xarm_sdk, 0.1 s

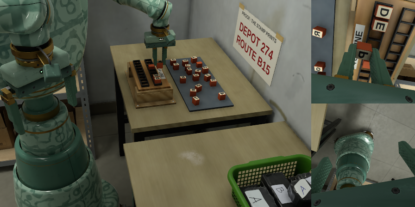R 411 -193 354, 0 0 -100, 0 -100 0, 110. L 174 434 124, 1 1 -100, -61 -79 -2, 23. Base. Camera 906 -446 760, -52 61 -59, 75 66 2
right.set_servo_cartesian([410.7, -192.7, 354.4, 180.0, 0.1, 0.0])
right.set_gripper_position(850)
left.set_servo_cartesian([173.7, 433.7, 123.8, -179.1, 0.0, -37.9])
left.set_gripper_position(177)
base.move(0.0, 0.0, 0.0)

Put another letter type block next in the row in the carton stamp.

right.set_servo_cartesian([410.9, -192.3, 354.5, 180.0, 0.0, 0.0])
left.set_servo_cartesian([174.4, 408.7, 119.5, -179.5, -0.2, -35.9])
left.set_gripper_position(0)
